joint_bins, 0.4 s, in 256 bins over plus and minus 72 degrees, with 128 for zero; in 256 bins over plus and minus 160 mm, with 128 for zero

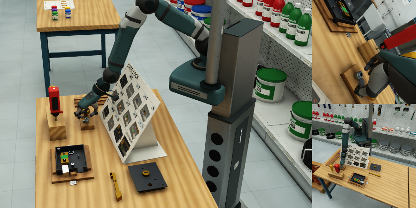R joints -48 49 111 -19 -20, 430 411 46, 19 -9 -98, 45 89 0, 17, tips 17 25 107, 17 69 107, 6 43 74. Torso joints 695. Base. Camera -788 1656 1080, 49 -73 -48, -82 -57 3

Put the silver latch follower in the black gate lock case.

128 130 127 127 128 45 128 128 128 128 128 128 128 128 128 128 128 128 128
